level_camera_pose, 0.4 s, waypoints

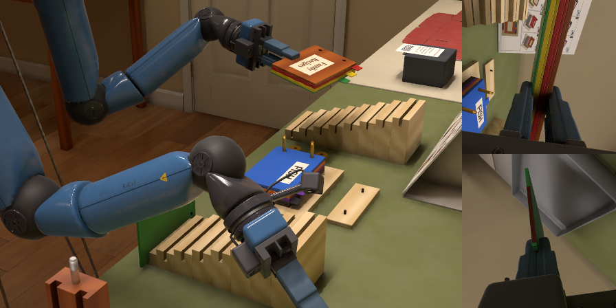R 94 531 658, 52 54 -66, 4 75 66, 3. L 118 463 1373, 75 18 -63, 15 -98 -11, 19. Base. Camera 1476, 0 44 90, 100 1 0
R524633415552554434504575566003 L529616593575518437515402489019 B500500500

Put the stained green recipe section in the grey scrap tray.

R524636403538554425521574564000 L529615593576518437514402489001
